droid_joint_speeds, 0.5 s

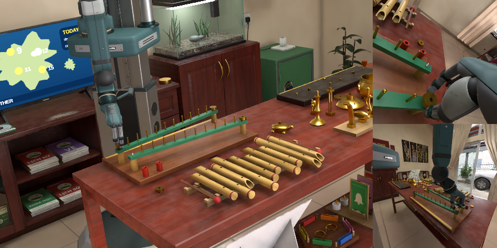R joints -30 57 124 -39 0, 439 239 874, 0 0 -100, 86 50 0, 9, tips 7 31 125, 21 65 126, 6 44 70. Torso joints 801. Base. Camera 1891 1069 1551, -87 -34 -36, -33 94 -10

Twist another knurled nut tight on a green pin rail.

[0.00, 0.00, 0.00, 0.00, 0.00, 0.84, 0.001, -0.032, 0.007, -0.009, 0.032, 0.007, 0.000, 0.000, 0.000, 0.000, 0.000, 0.000, 0.000]
